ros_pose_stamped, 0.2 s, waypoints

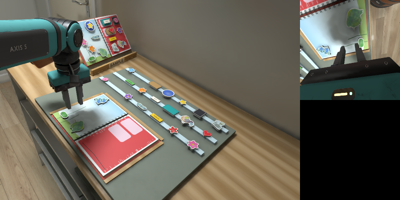R 605 320 69, 0 0 -100, -99 12 0, 30. Camera 345 -199 492, 64 50 -59, 66 -74 9
pose: {position: {x: 0.6046, y: 0.3204, z: 0.0693}, orientation: {x: -0.664, y: 0.748, z: 0.000, w: 0.002}}
gripper: {position: 0.0300}

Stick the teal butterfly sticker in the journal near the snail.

pose: {position: {x: 0.7000, y: 0.2554, z: 0.0729}, orientation: {x: -0.664, y: 0.748, z: 0.000, w: 0.003}}
